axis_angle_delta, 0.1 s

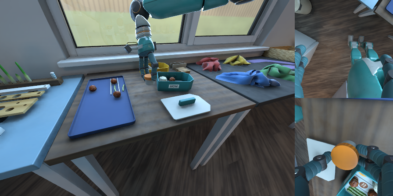R 433 -351 96, -35 12 -93, 88 -30 -37, 39, tips 0 -28 145, 12 28 146, -12 27 147. L 298 239 425, 0 0 -100, 0 -100 0, 126, tips 0 75 145, 12 -74 147, -12 -74 147. Base. Head -46 36. Camera 169 -63 266, 57 -58 -58, -72 -70 0

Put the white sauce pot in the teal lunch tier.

right position: -0.1 -2.0 0.3; rotation: 0.00 0.00 -1.00 16.0; gripper: 2.4; thumb: 0.0 0.9 -0.2; index: 0.0 -0.8 -0.2; middle: 0.0 -0.7 -0.1
left position: 0.0 0.0 -0.1; rotation: 0.21 0.97 0.15 0.1
